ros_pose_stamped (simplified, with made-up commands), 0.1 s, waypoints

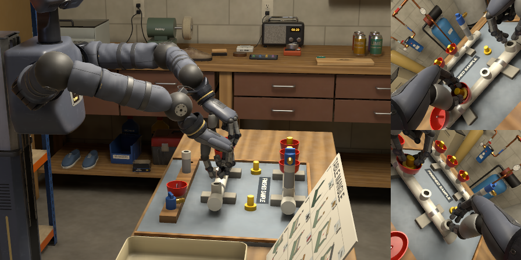R 593 -370 976, 0 0 -100, 94 34 0, 6, tips 15 36 124, 24 57 125, 6 57 125, -10 40 66, -22 39 60. L 601 -171 988, 3 -2 -100, -94 34 -3, 15, tips 15 -32 124, 24 -61 126, 6 -62 125, -10 -43 56, -22 -42 51. Camera 684 -1976 1600, -9 95 -30, 100 9 -1
right_pose: {position: {x: 0.5929, y: -0.3700, z: 0.9763}, orientation: {x: 0.574, y: 0.819, z: 0.001, w: 0.002}}
right_gripper: {position: 0.0060}
right_thumb: {thumb_x: 0.0152, thumb_y: 0.0361, thumb_z: 0.1242}
right_index: {index_x: 0.0236, index_y: 0.0571, index_z: 0.1252}
right_middle: {middle_x: 0.0060, middle_y: 0.0573, middle_z: 0.1252}
right_ring: {ring_x: -0.0099, ring_y: 0.0402, ring_z: 0.0662}
right_little: {little_x: -0.0216, little_y: 0.0390, little_z: 0.0596}
left_pose: {position: {x: 0.6013, y: -0.1709, z: 0.9883}, orientation: {x: -0.573, y: 0.819, z: -0.015, w: 0.007}}
left_gripper: {position: 0.0147}
left_thumb: {thumb_x: 0.0151, thumb_y: -0.0319, thumb_z: 0.1244}
left_index: {index_x: 0.0241, index_y: -0.0615, index_z: 0.1255}
left_middle: {middle_x: 0.0056, middle_y: -0.0617, middle_z: 0.1251}
left_ring: {ring_x: -0.0100, ring_y: -0.0431, ring_z: 0.0557}
left_little: {little_x: -0.0218, little_y: -0.0419, little_z: 0.0508}

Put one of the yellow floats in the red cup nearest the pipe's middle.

right_pose: {position: {x: 0.5926, y: -0.3707, z: 0.9755}, orientation: {x: 0.574, y: 0.819, z: 0.001, w: 0.002}}
right_thumb: {thumb_x: 0.0152, thumb_y: 0.0363, thumb_z: 0.1242}
right_index: {index_x: 0.0238, index_y: 0.0573, index_z: 0.1253}
right_middle: {middle_x: 0.0064, middle_y: 0.0574, middle_z: 0.1255}
right_ring: {ring_x: -0.0099, ring_y: 0.0403, ring_z: 0.0667}
right_little: {little_x: -0.0212, little_y: 0.0389, little_z: 0.0590}
left_pose: {position: {x: 0.6020, y: -0.1702, z: 1.0034}, orientation: {x: -0.573, y: 0.819, z: -0.016, w: 0.007}}
left_gripper: {position: 0.0235}
left_thumb: {thumb_x: 0.0152, thumb_y: -0.0282, thumb_z: 0.1244}
left_index: {index_x: 0.0241, index_y: -0.0665, index_z: 0.1256}
left_middle: {middle_x: 0.0055, middle_y: -0.0661, middle_z: 0.1251}
left_ring: {ring_x: -0.0100, ring_y: -0.0416, ring_z: 0.0597}
left_little: {little_x: -0.0218, little_y: -0.0404, little_z: 0.0543}
